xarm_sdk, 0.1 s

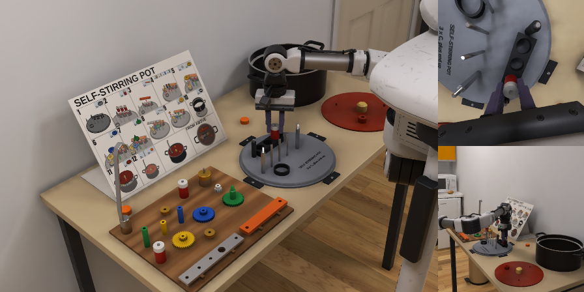R 721 -67 61, -1 0 -100, 77 64 0, 25. Base. Camera -193 831 835, 67 -50 -54, -63 -78 -6
arm.set_servo_cartesian([721.3, -66.8, 61.1, -179.9, -0.3, 129.9])
arm.set_gripper_position(192)
base.move(0.0, 0.0, 0.0)

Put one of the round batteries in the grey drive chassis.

arm.set_servo_cartesian([721.3, -66.8, 49.1, -179.9, -0.4, 130.0])
arm.set_gripper_position(122)
base.move(0.0, -0.1, 0.0)
